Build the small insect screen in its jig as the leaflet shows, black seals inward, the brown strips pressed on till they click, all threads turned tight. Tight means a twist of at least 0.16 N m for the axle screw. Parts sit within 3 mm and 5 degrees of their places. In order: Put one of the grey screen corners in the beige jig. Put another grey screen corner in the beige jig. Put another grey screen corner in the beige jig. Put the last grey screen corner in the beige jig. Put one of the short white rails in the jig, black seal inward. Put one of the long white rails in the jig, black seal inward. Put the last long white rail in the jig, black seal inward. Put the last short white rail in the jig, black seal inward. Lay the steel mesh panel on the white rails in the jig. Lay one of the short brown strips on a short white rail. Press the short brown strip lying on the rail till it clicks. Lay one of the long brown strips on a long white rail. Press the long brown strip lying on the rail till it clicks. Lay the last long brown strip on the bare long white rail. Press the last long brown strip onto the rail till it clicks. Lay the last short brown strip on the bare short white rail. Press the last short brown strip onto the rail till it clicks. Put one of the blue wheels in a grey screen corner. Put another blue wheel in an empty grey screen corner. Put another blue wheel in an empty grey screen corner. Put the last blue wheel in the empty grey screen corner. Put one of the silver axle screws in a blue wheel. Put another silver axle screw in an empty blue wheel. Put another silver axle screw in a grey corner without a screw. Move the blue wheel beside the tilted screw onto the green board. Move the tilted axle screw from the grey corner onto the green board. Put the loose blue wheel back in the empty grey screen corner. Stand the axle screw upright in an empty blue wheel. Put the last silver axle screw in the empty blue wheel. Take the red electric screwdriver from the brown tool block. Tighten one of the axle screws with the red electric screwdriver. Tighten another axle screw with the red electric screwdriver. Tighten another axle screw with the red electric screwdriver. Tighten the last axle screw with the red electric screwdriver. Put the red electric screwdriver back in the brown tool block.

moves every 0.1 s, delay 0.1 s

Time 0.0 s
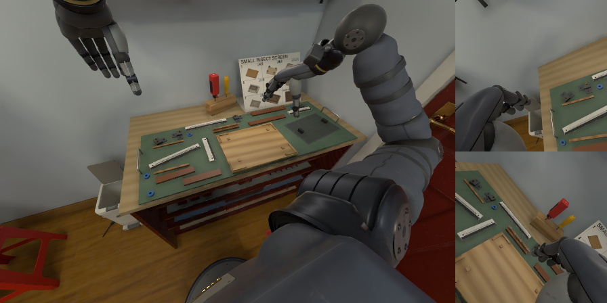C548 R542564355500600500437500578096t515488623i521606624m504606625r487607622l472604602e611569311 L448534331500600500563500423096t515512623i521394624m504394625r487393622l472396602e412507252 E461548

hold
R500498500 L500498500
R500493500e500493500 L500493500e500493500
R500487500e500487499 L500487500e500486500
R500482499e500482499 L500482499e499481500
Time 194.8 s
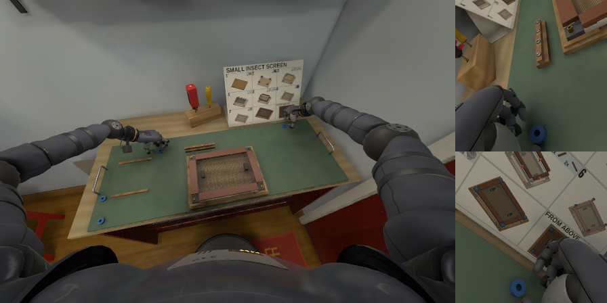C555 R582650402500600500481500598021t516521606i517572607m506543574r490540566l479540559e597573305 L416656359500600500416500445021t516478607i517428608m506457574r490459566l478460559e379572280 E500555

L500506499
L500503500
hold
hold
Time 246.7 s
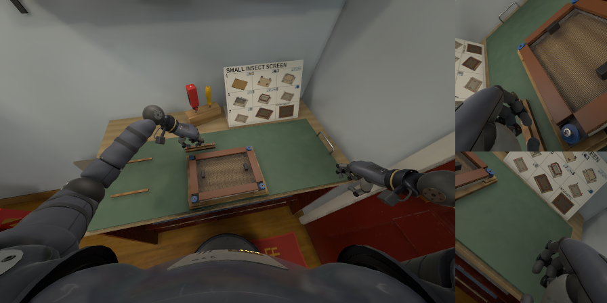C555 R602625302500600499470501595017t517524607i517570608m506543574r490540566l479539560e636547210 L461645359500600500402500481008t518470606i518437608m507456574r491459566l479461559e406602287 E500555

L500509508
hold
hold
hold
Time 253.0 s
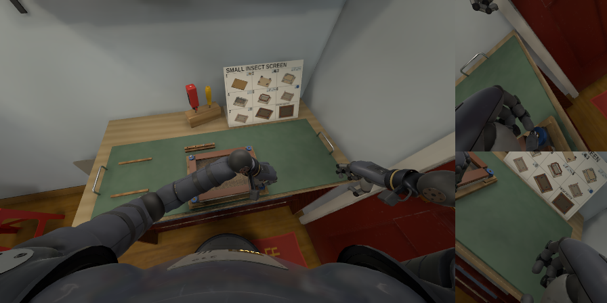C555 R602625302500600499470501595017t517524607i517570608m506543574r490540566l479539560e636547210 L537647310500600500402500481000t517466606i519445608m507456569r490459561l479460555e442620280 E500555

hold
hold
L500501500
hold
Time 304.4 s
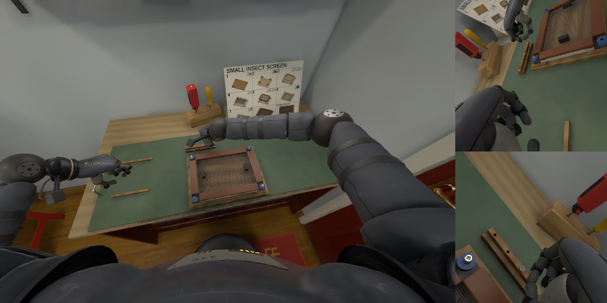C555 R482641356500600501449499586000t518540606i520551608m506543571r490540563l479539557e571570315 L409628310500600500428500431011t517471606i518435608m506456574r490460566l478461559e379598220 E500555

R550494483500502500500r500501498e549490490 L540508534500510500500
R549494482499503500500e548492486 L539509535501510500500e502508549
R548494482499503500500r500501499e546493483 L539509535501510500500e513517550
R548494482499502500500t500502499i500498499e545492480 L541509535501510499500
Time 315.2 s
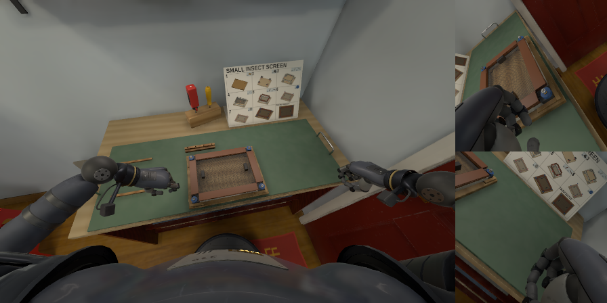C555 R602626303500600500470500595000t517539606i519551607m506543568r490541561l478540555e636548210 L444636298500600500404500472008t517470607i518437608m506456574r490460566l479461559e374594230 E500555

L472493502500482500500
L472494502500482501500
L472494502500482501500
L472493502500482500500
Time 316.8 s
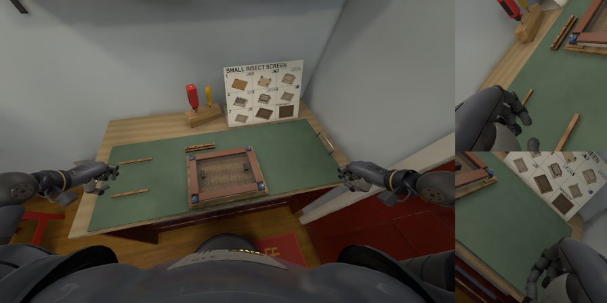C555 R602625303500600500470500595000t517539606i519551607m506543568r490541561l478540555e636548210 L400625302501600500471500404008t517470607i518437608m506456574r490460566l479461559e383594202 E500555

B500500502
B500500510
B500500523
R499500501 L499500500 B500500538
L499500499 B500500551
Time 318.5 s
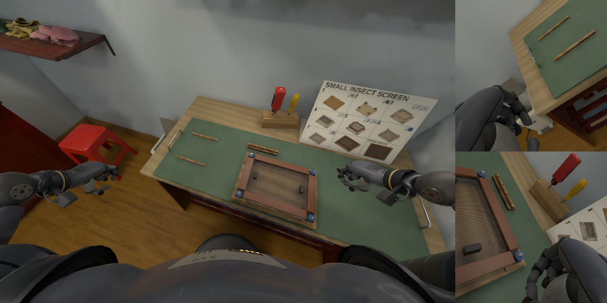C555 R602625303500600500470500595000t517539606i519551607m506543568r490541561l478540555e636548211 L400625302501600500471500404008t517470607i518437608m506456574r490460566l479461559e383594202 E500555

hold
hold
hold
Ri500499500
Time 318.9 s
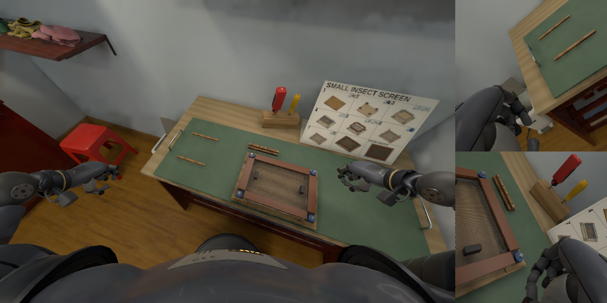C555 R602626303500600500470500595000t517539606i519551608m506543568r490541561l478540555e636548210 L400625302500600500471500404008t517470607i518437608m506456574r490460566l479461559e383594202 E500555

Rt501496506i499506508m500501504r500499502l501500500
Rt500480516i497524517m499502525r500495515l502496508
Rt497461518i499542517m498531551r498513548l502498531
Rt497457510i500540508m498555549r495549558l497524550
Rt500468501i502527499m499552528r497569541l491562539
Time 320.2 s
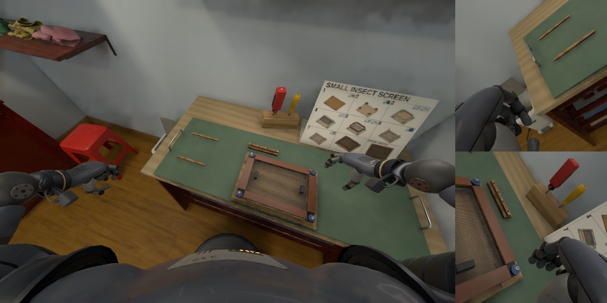C555 R594621313500600500474500596071t515504625i521589626m504592625r488593622l473589609e639551223 L400625302500600500471500404008t517470607i518437608m506456574r490460566l479461559e383594203 E500555

R469482542500505500500t500502500i500501500m500499500r500494500
R469482541500504500500t500505500i500500499m500499500
R469481541500504500500t500501500i500501500
R469482541500505500500t500504500i500499500m500498500
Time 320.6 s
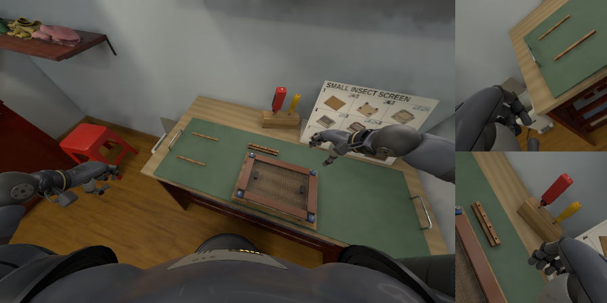C555 R582614329500600499479501598066t515508624i521589625m504590625r488588622l472589609e640552242 L400625302500600500471500404008t517470607i518437608m506456574r490460566l479461559e383594202 E500555

R469482541501505500500t500498500i500499500m500497500e487495557
R469482541501505500500i500498500e482493555
R469482541501505500500e478493552
R469482541500504500500e475491549
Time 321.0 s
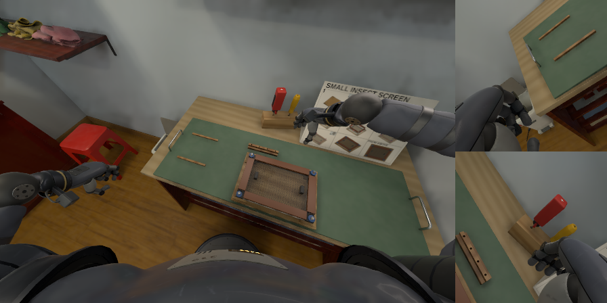C555 R567605350500600500488500599065t515507624i521587626m504587625r488588622l472589609e631550273 L400626302500600500471500404008t517470607i518437608m506456574r490460566l479461559e383594202 E500555

R471482542500504500500e472490546
R474483544501505500500e470492542
R480485547501505500500
R487488549500504500500
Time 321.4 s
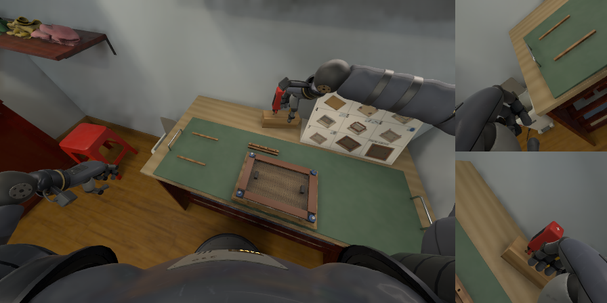C555 R555597369500600500495500600065t515506624i521587626m504587625r488588622l472589609e618545292 L400625302500600500471500404008t517470607i518437608m506456574r490460566l479461559e383594203 E500555

R496491552500504500500
R505495553501505500500
R513497552501505500500e473500521
R517499550501505500500e471500521
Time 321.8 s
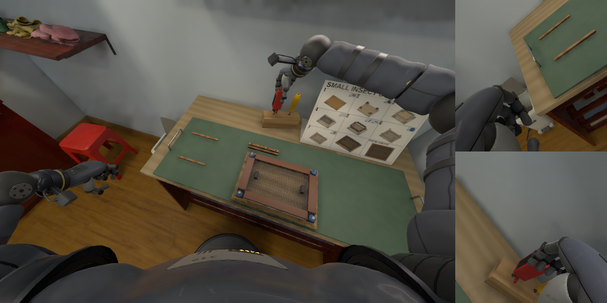C555 R555594390500600499501501600065t515506624i521587626m504587625r488588622l472589609e608545301 L400625302500600500471500404008t517470607i518437608m506456574r490460566l479461559e383594202 E500555

R518500545501504499500
R516501537501503499500
R510501522
R504501507501501500500
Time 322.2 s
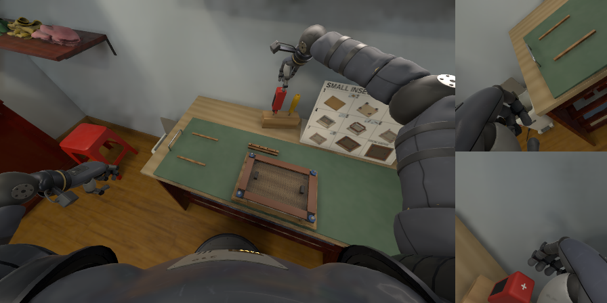C555 R562595408500600499507501600065t515506624i521587626m504587625r488588622l472589609e593547310 L400625302500600500471500404008t517470607i518437608m506456574r490460566l479461559e383594202 E500555

hold
hold
hold
hold
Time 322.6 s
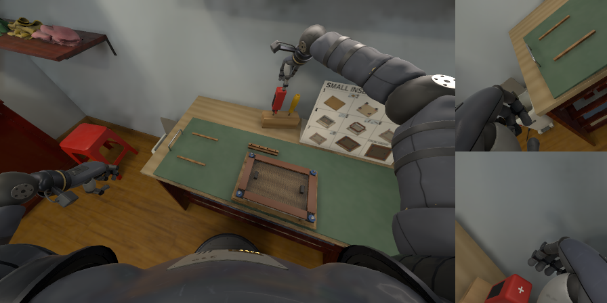C555 R562595408500600500507500600065t515506624i521587626m504587625r488588622l472589609e593547310 L400625302500600500471500404008t517470607i518437608m506456574r490460566l479461559e383594203 E500555

R500500501
R501500501
hold
R500500500
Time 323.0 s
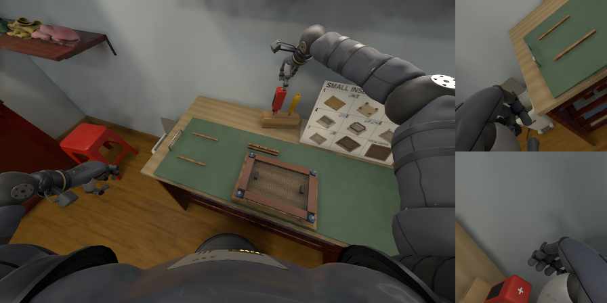C555 R562595409500600500507500600065t515506624i521587626m504587625r488588622l472589609e593547310 L400625302500600500471500404008t517470607i518437608m506456574r490460566l479461559e383594202 E500555

hold
hold
R500507501500498500500
R500516501500497500500
R501526501
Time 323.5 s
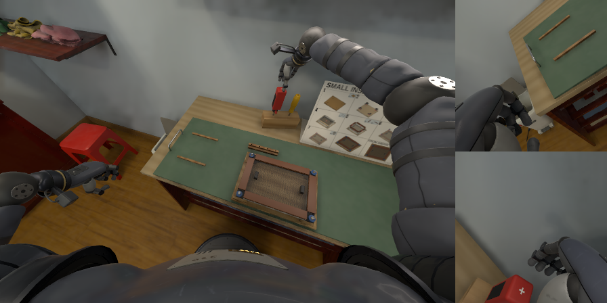C555 R562598409500600500505500600065t515506624i521587626m504587625r488588622l472589609e593549311 L400625302501600500471500404008t517470607i518437608m506456574r490460566l479461559e383594203 E500555

R501532501
R500533500
R500530500e498511500
R500523500
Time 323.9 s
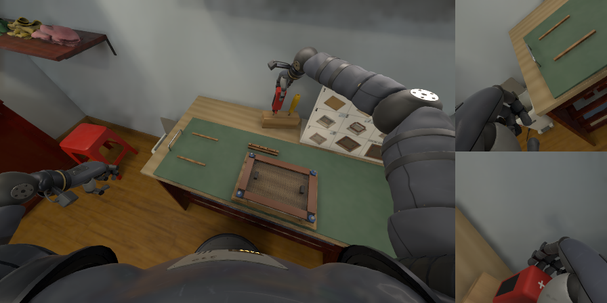C555 R562611409500600500505500600065t515506624i521587626m504587625r488588622l472589609e593554311 L400625302500600500471500404008t517470607i518437608m506456574r490460566l479461559e383594202 E500555

R499515499
R499507499
R500501500
hold
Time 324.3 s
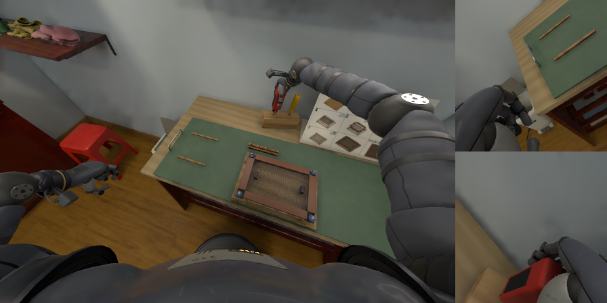C555 R562616409500600500505500600065t515506624i521587626m504587625r488588622l472589609e592557311 L400625302500600500471500404008t517470607i518437608m506456574r490460566l479461559e383594202 E500555

R500500500
Rt500504500i500497500m500496500r500496500l500497500
Ri500496500m500495500r500495500
Rt500504500i500496500m500495500r500495500l500496500
Rt500504500i500496500m500495500r500495500l500496500
Rt500504500i500495500m500495500r500495500l500496500
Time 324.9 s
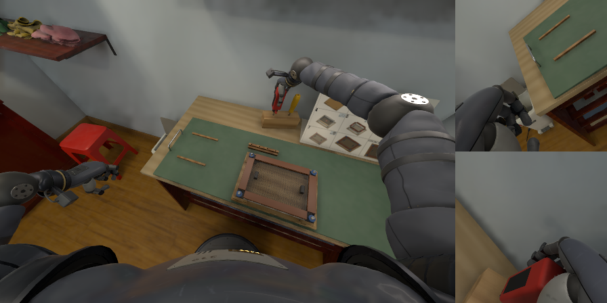C555 R562616409500600500505500600057t515510624i521583626m504582625r488582622l473585609e592557311 L400625302500600500471500404008t517470607i518437608m506456574r490460566l479461559e383594202 E500555

Rt500504500i500495500m500495500r500495500l500496500
Rt500504500i500495500m500495500r500495500l500496500
Rt500504500i500495500m500495500r500495500l500496500
Rt500504500i500495500m500495500r500495500l500496500
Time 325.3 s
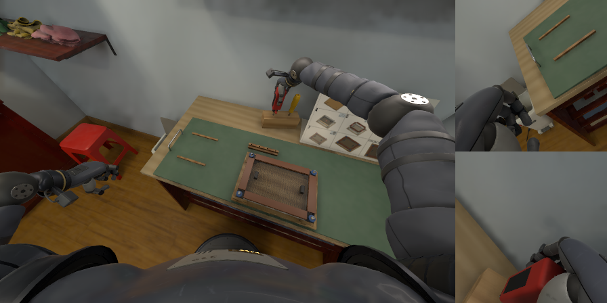C555 R562616409500600500505500600046t515515624i521577626m504576625r488576622l472579609e592557311 L400625302500600500471500404008t517470607i518437608m506456574r490460566l479461559e383594202 E500555

Rt500504500i500494500m500495500r500495500l500496500
Rt500504500i500494500m500500499r500495500l500496500
Rt499500500i500497500m500501500r500495500l500496500
Rt501516497i500492498m500495499r500496500l500494500
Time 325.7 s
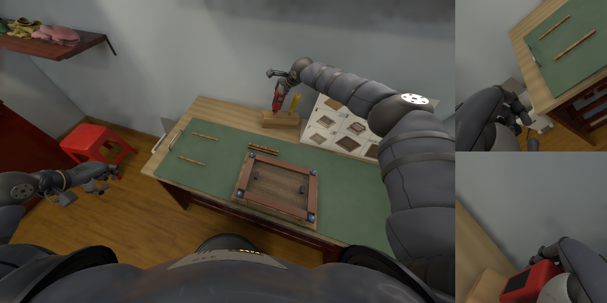C555 R562616409500600500505500600040t515518625i521572626m504573625r488570622l472574609e592557311 L400625302500600500471500404008t517470607i518437608m506456574r490460566l479461559e383594202 E500555

Rt503531491i500484496m500490498r500496499
Rt503534489i500483495m500490497r500495499
Rt502529492i499484496m500492498
R500497500t502531491i499482495m500490497l500498500
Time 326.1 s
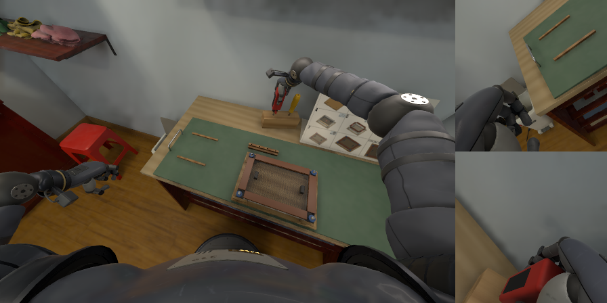C555 R562616409500600500505500600036t516520624i521571626m504572625r487568622l472569609e592557311 L400625302500600500471500404008t517470607i518437608m506456574r490460566l479461559e383594202 E500555

R500488500t502531490i499481495r501495499
R500475500t502534489i500480495m500489497
R500458499t502538486i500478493m501488496r501494498
R499449496t503541484i499476492m501487496
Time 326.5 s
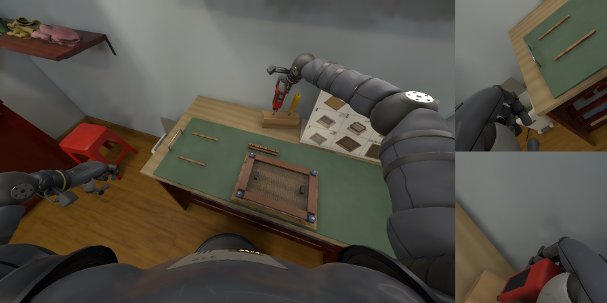C555 R562612409500600500505500600036t516520624i521571626m504571625r487568622l472567609e592555310 L400625302500600500471500404008t517470607i518437608m506456574r490460566l479461559e383594202 E500555

R494460484500502500500e513478493
R489479470500504500500t502541484e521483489
R486492459500505500500e526489484
R484496454500506500500e524493484
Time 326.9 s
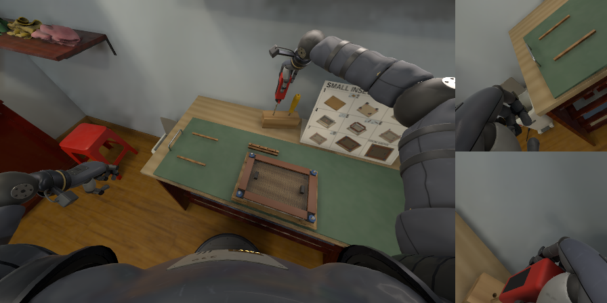C555 R560596402500600500508500600035t517521624i520571626m504571625r487567622l472567609e599547308 L400625302501600500471500404008t517470607i518437608m506456574r490460566l479461559e383594202 E500555

R481500452500506500500e519494486
R479499452500506500500
R477500453499506500500
R475499455499506500500
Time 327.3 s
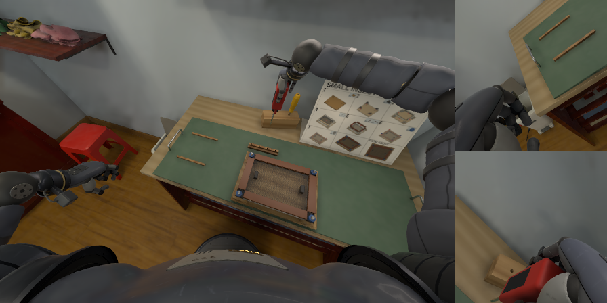C555 R551595379500600501518499598035t517521624i520571626m504571625r487567622l472567609e608543301 L400625302500600500471500404008t517470607i518437608m506456574r490460566l479461559e383594202 E500555

R472499457499506500500
R469499458499506500500e490494507
R467500460499506500500e484494511
R468501463499506500500e481498513
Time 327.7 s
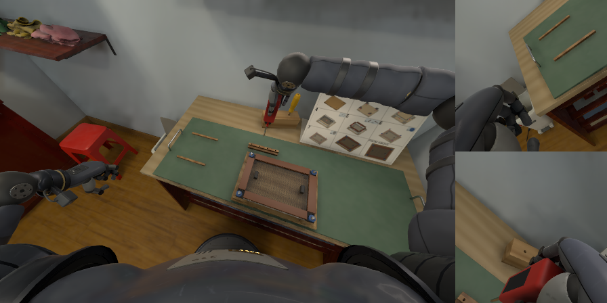C555 R538595361500600501527499596035t517521624i520571626m504571625r487567622l472567609e605542303 L400625302500600500471500404008t517470607i518437608m506456574r490460566l479461559e382594202 E500555

R473506470499505500500t500541484e483502512
R480510479499503500500e485504510
R490508489499502500500e490501506
hold
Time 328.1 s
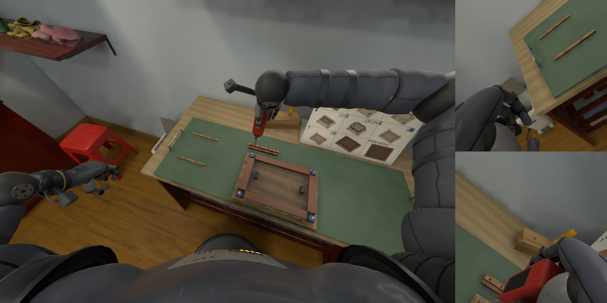C555 R529598350500600500533500595035t516521624i520571626m504571625r487567622l472567609e599543307 L400625302501600500471500404008t517470607i518437608m506456574r490460566l479461559e383594202 E500555

hold
hold
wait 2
R499499499
hold
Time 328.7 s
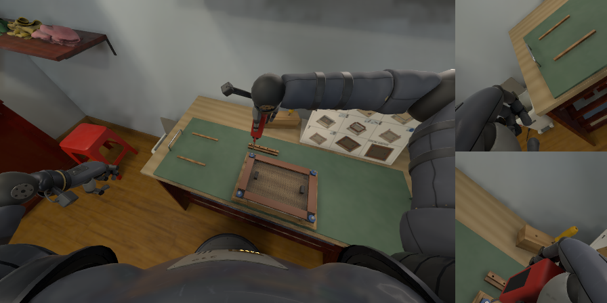C555 R528599349500600500534500594035t515521624i520571626m504571625r487568622l472567609e598542307 L400625302500600500471500404008t517470607i518437608m506456574r490460566l479461559e383594202 E500555

hold
R500498499
hold
R500500500
R500505499
R500510498
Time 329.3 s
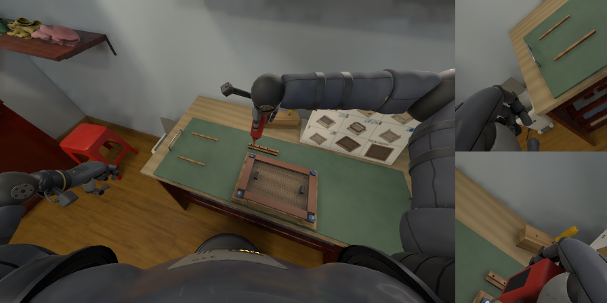C555 R528599349500600500533500594035t515521624i520571626m504571625r487568622l472567609e598543307 L400625302500600500471500404008t517470607i518437608m506456574r490460566l479461559e383594202 E500555

R500510498
R500508499
R499506500
R500505500
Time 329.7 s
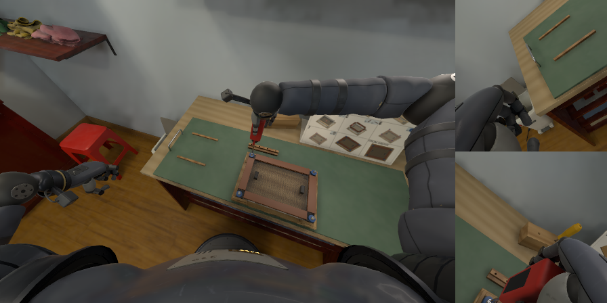C555 R528603348500600500533500594035t515521624i520571626m504571625r487568622l472567609e598545308 L400625302500600500471500404008t517470607i518437608m506456574r490460566l479461559e383594202 E500555

R500504500
R500505500
R500505499
R501506499500500500500
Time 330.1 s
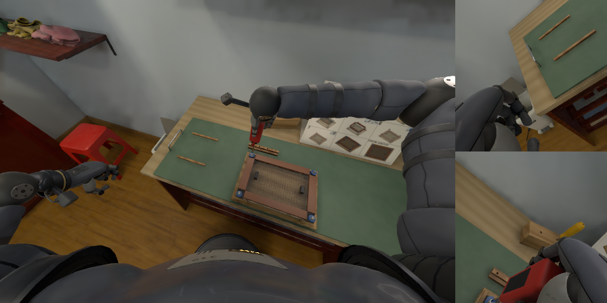C555 R528606349500600500533500594035t515521624i520571626m504571625r487568622l472567609e598547308 L400625302500600500471500404008t517470607i518437608m506456574r490460566l479461559e383594202 E500555

R501507499
hold
hold
hold
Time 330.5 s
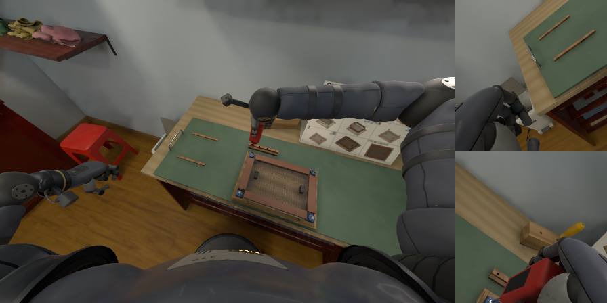C555 R528606349500600501533499594035t515521624i520571625m504571625r487568621l472567609e598547308 L400625302501600500471500404008t517470607i518437608m506456574r490460566l479461559e383594203 E500555

R501507500
hold
hold
R501507499
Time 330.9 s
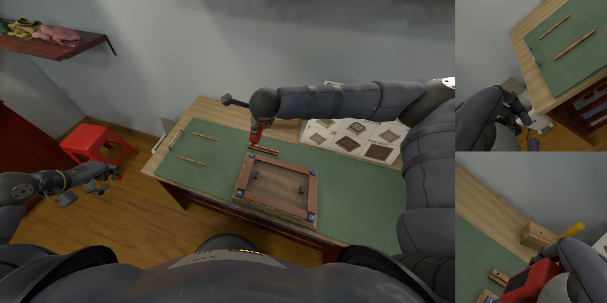C555 R528606349500600501533499594035t515521624i520571625m504571625r487568622l472567609e598547308 L400625302501600500471500404008t517470607i518437608m506456574r490460566l479461559e383594203 E500555

hold
hold
hold
R501507500
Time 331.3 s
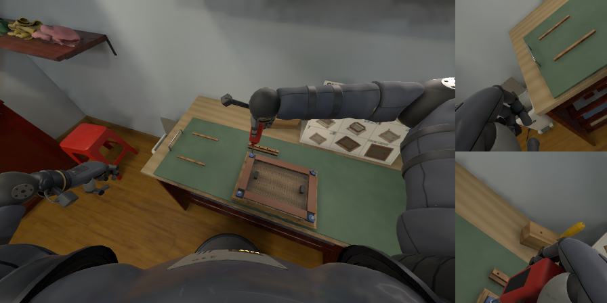C555 R527606349500600501533499594035t515521624i520571625m504571625r487568621l472567609e598547308 L400625302501600500471500404008t517470607i518437608m506456574r490460566l479461559e383594203 E500555

R501508500
hold
hold
hold
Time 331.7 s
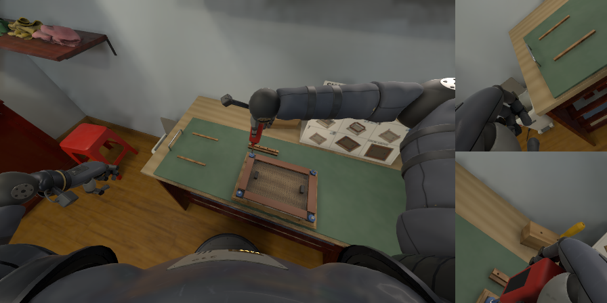C555 R527606349500600501533499594035t515521624i520571625m504571625r487568621l472567609e598547309 L400625302501600500471500404008t517470607i518437608m506456574r490460566l479461559e383594203 E500555

hold
hold
hold
hold
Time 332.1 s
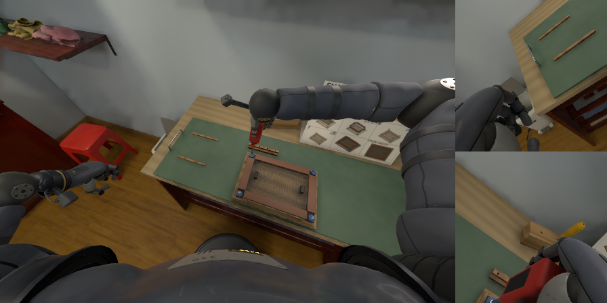C555 R527607349500600501533499594035t515521624i520571625m504571625r487568621l472567609e598547308 L400625302501600500471500404008t517470607i518437608m506456574r490460566l479461559e383594203 E500555

Rt500541484r501495499
hold
hold
hold
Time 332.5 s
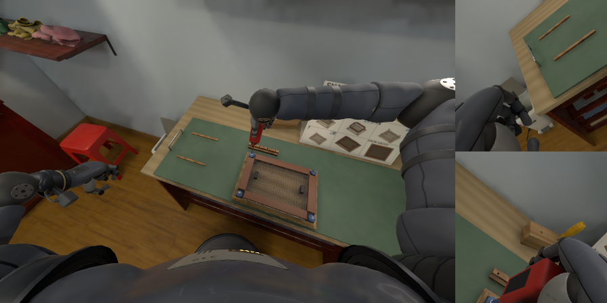C555 R527607349500600501533499594035t513521624i520571625m504572625r487569622l472567609e598547308 L400625302501600500471500404008t517470607i518437608m506456574r490460566l479461559e383594203 E500555

R501507499
Rt507541484i500479493m500486495r501492498
Rt510541485i500480494
Rt513542485i500481494
